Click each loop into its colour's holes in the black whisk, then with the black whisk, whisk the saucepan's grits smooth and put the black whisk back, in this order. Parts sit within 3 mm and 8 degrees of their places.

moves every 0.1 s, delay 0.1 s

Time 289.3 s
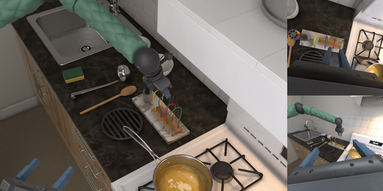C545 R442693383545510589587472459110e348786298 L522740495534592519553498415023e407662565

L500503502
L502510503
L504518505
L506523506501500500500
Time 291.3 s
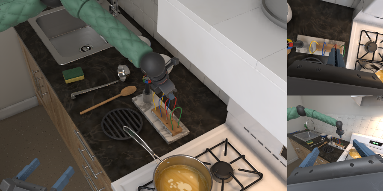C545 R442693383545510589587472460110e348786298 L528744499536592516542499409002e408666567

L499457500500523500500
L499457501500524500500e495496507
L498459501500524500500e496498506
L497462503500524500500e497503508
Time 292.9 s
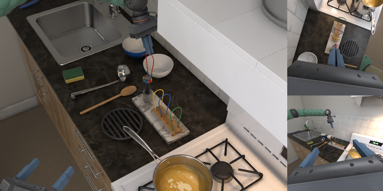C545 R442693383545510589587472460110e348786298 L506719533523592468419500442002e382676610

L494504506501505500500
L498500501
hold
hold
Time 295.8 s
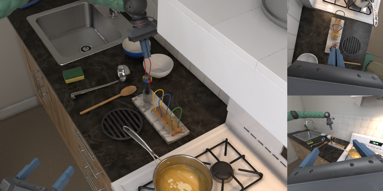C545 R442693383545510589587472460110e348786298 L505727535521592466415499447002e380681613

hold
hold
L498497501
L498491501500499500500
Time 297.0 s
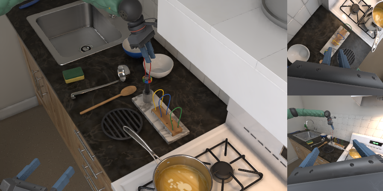C545 R442693383545510589587472460110e348786298 L508724525536591478451499413022e382673609

L502514491499475499500e514493483
L501518493499475499500
L501518494499476500500
L502518494499476500500
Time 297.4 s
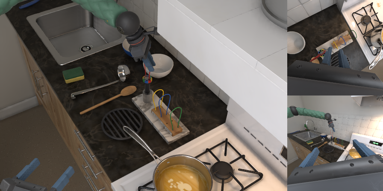C545 R442693383545510589587472460110e348786298 L509731521542590492486498401022e385669604

L502519494499475499500
L501519494499475499500
L501519494499476499500e521500474
L503521495499475500500
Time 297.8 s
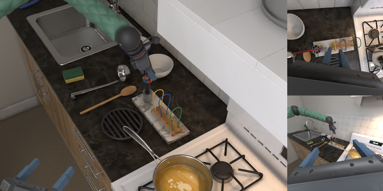C545 R442693383545510589587472459110e348786298 L511741517543590508527496404022e392667595

L504522497500476500500
L504521499500482500500
L504517502500488499500
L501509503
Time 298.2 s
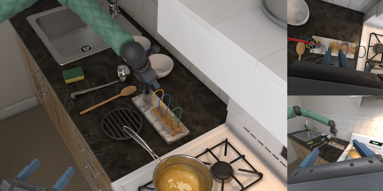C545 R442693383545510589587472460110e348786298 L514750516539590520552496415022e398669587

hold
hold
hold
L501502501
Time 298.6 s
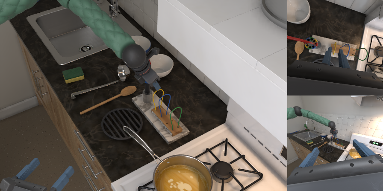C545 R442693383545510589587472460110e348786298 L513751517539590520553496415022e398669587

L502507502499500500500
L503509503
L503509504
L502507504
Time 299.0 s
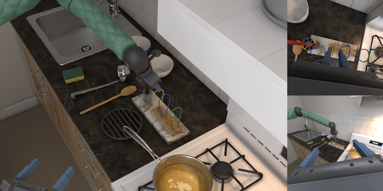C545 R442693383545510589587472459110e348786298 L515755517539590519553495415022e399672587

L501505503
L500502501
hold
hold
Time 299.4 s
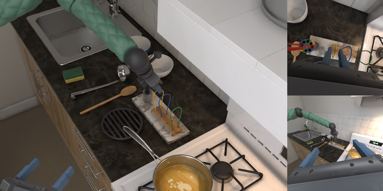C545 R442693383545510589587472460110e348786298 L516756518539590519553495415022e400673587

L499499501500500500478
hold
hold
hold
hold
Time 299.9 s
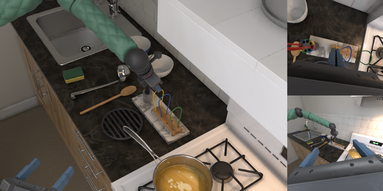C545 R442693383545510589587472460110e348786298 L516756518539590519553495415002e400673587

hold
L499494501
L498488502e504498493
L498479502500501500500e502494494
L498470501500502500500e500493496
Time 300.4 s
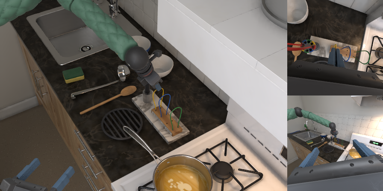C545 R442693383545510589587472460110e348786298 L516752518539590519553495415002e399670587

L498462502500506500500e498491499
L497455504501511500500e494489503
L496449506501514500500e491488506
L496448507501515501500e491490506
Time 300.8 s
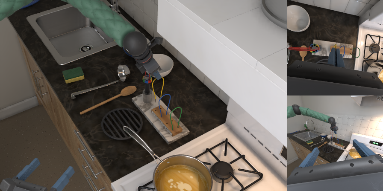C545 R442693383545510589587472460110e348786298 L515734519542590515540496408002e394663591

L496446507501516501500e491490506
L496447507501516500500e492490505
L495449506501515500500e493492504
L495447507501516500500e494493503
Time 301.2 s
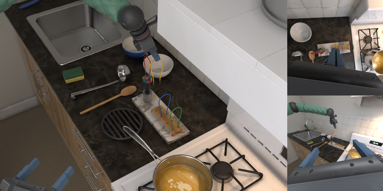C545 R442693383545510589587472459110e348786298 L514711521544590506517498402002e388657595

L493448508501516501500e494493502
L492449511501516500500e494494503
L487459519501517500500e491499510
L481477528500516500500e486507520
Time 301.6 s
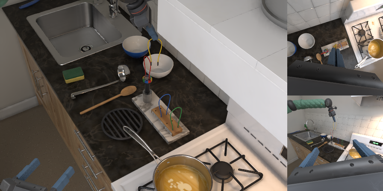C545 R442693383545510589587472460110e348786298 L511693525544590498496500400002e383654598

L481492529500512500500
L486501522500508500500
L492504511501504501500
hold
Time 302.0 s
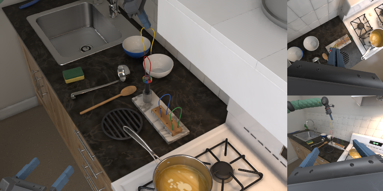C545 R442693383545510589587472460110e348786298 L505690535543590491480500402002e375657608

L499499499500500500500
hold
hold
hold
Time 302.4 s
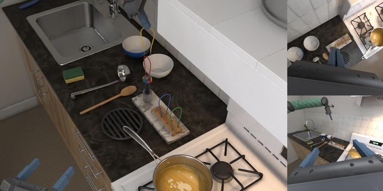C545 R442693383545510589587472459110e348786298 L505690535542590491479500402002e375657609

hold
L498498502
hold
hold
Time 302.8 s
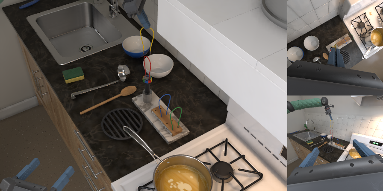C545 R442693383545510589587472460110e348786298 L505690536542590491479500402002e375657609

hold
L499506500500501500500
L499515499
L499527500
L499537501
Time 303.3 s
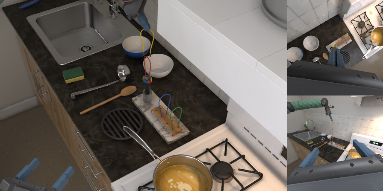C545 R442693383545510589587472459110e348786298 L505693535542590491478500402002e375659609

L499544502499500499500e507518502
L499544502e507517501
L498537501
L498527500
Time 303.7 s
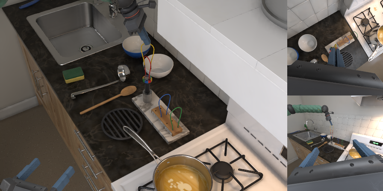C545 R442693383545510589587472460110e348786298 L505714535543590490478500402002e376667612

L498518500
L498514500
L499513501
L499514501
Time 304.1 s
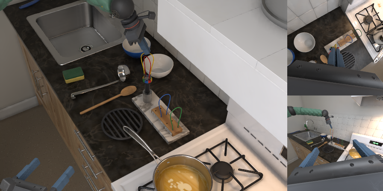C545 R442693383545510589587472460110e348786298 L505722535543590490478500402002e376670613

L499513501
L498511501
L499513501
L500512502
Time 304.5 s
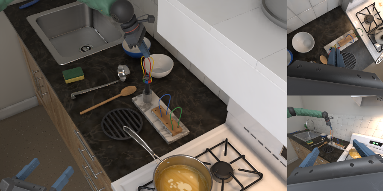C545 R441693383545510589587472460110e348786298 L504725535544589490478500402002e376671614

L501508503
L501503502
L500499501e507497493
L499496501
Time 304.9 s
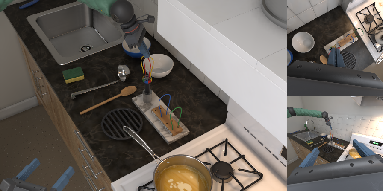C545 R442693383545510589587472460110e348786298 L505725535543590490478500402002e377671613

L498495501
L497495501
hold
hold
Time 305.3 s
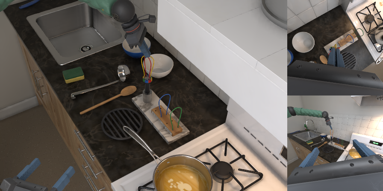C545 R442693383545510589587472459110e348786298 L505725535543590490478500402002e376670613

hold
hold
L499498500
L499498500
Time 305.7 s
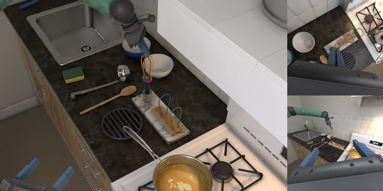C545 R442693383545510589587472460110e348786298 L505724535543590490478500402002e376670613

L499498500
hold
hold
L499501501
L499502501500500500520
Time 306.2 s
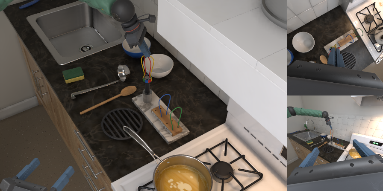C545 R442693383545510589587472460110e348786298 L505725535543590490478500402002e377670613

hold
L498499500
hold
hold
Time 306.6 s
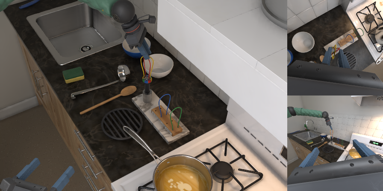C545 R442693383545510589587472460110e348786298 L505725535543590490478500402022e377670613

hold
L499497501
L498492499
L498486495500498500500
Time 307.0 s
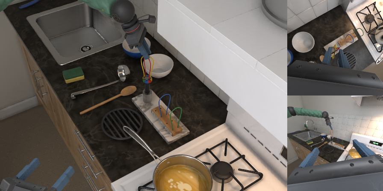C545 R442693383545510589587472460110e348786298 L505725535543590490478500402022e377670613

L504486480500492501500
L513491465499486501500
L519499454499482501500e539489454
L521506452499480501500e541490448
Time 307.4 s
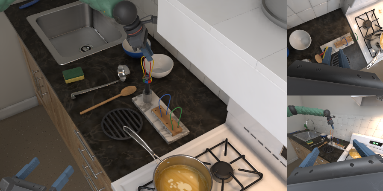C545 R442693383545510589587472459110e348786298 L509721524543590496493498400022e382666606

L520510452499480501500e540495446
L519513453498481500500e540500444
L518516455498481500500
L519517457499481501500
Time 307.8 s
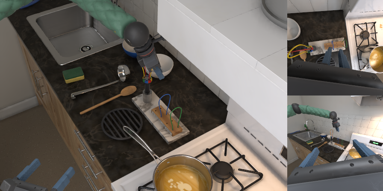C545 R442693383545510589587472460110e348786298 L519727501540591507526496404022e400662580

L519522465499483501500
L518529474499485500500
L516534488499488500500
L513533498499491500500
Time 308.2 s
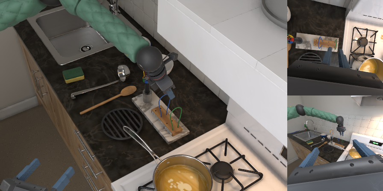C545 R442693383545510589587472460110e348786298 L527738489537592515546496411022e409666565

L508526504499494500500
L504517504500497499500
L501507502500499499500
hold
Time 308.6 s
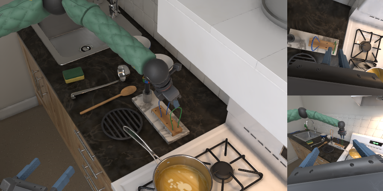C545 R442693383545510589587472460110e348786298 L531749489535592517553495415022e413673560

hold
hold
L501503502e506507489
L502507503
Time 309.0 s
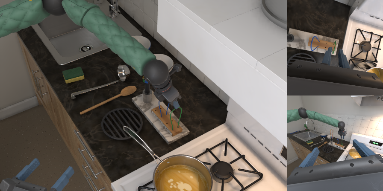C545 R442693383545510589587472459110e348786298 L531750489536592517552495415022e414673559

L502509504
L502509504
L502507503
L502505502
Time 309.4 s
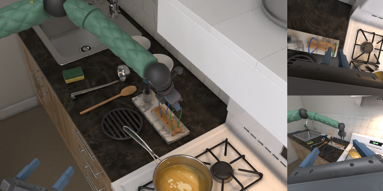C545 R442693383545510589587472459110e348785298 L532754490535592517553495415022e414675559

hold
hold
L498498502500500500478
hold
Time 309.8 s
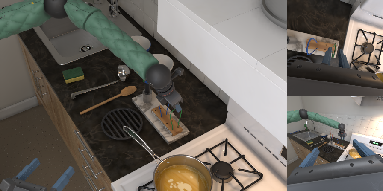C545 R442693383545510589587472460110e348785298 L533755490535592517553495415022e415676558

L499499501
hold
hold
hold
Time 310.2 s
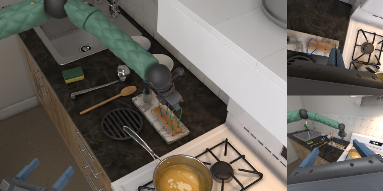C545 R442693383545510589587472460110e348785298 L533755490535592517553495415002e415676558

L498498501
L498491502
L498483502
L498472502
L497464503
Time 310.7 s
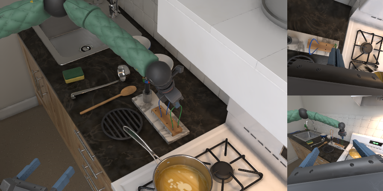C545 R442693383545510589587472460110e348785298 L533751491535592517553495415002e414675559

L493458509
L489455516
L485455524501499501500e489482510
L483455527
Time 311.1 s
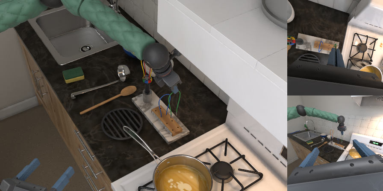C545 R442693383545510589587472460110e348786298 L529730497535592517553496415002e408664565

L482455528
L482455528
L482456528501500501500
L482456527
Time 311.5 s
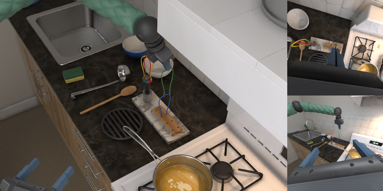C545 R442693383545510589587472459110e348786298 L522711509534592518553497415002e400655575

L481456527e486485511
L481456528501500501500
L480456530
L480460532
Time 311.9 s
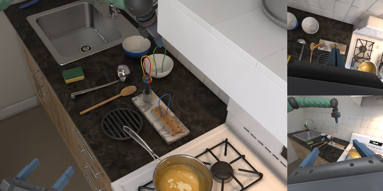C545 R442693383545510589587472459110e348786298 L515695519534592519553498415002e393649581

L478474536501499500500
L477488536
L482499528501500501500
L489502517
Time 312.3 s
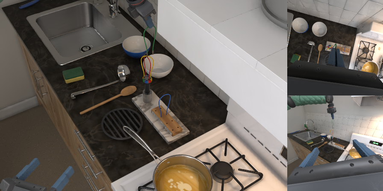C545 R442693383545510589587472460110e348786298 L506686534533592520553499415002e382646594

L495502507
hold
L498499500
hold
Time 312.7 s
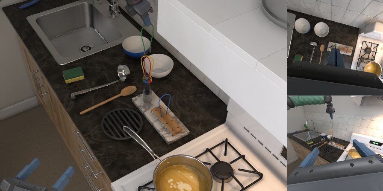C545 R442693383545510589587472459110e348786298 L505687536533592521553500415002e381647596

hold
hold
L498499502
L498499502
